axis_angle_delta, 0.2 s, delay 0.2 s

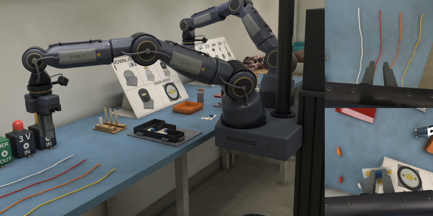R 594 -300 168, 0 0 -100, -41 91 -1, 13. L 420 713 142, -1 0 -100, -100 0 1, 18. Base. Camera -488 1276 486, 61 -75 -27, -78 -62 -6

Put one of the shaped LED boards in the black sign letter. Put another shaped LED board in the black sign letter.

right position: -4.8 9.3 -0.1; rotation: 0.00 0.01 1.00 28.2; gripper: 0.7
left position: 0.0 0.0 0.0
base: 0.0 0.0 0.0
